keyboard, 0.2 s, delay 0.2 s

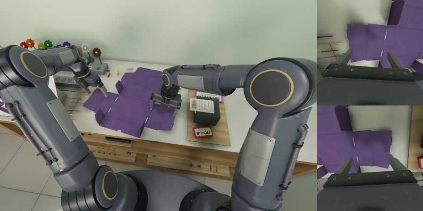R 21 567 398, -15 99 5, 94 16 -29, 106. L -323 567 504, 15 99 -5, 94 -16 -29, 106. Base. Camera 1403, 0 80 60, 100 0 0

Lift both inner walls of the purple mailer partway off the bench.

R> d1 f12 i1 j2 L> a1 f13 w1 l2
